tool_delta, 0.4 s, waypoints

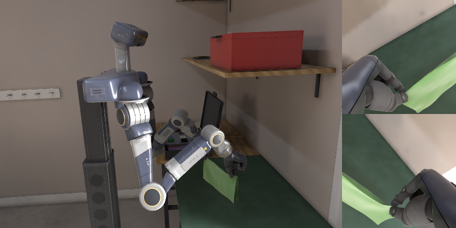R 237 521 998, 2 100 7, 89 -5 46, 0, tips 17 38 125, 20 51 126, 6 45 62, -10 43 56, -22 41 51. L 154 521 1189, 6 100 -4, -96 5 -27, 0, tips 15 -37 126, 17 -51 125, 6 -45 63, -10 -43 56, -22 -42 51. Base. Camera 721, -1 25 97, 100 4 0

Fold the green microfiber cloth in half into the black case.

R502494500500500500501t500515495i500487495m500500500r500500500l501499501 L499509500500500500500t502483494i502513495m500500500r500500500l500500500 B500500500
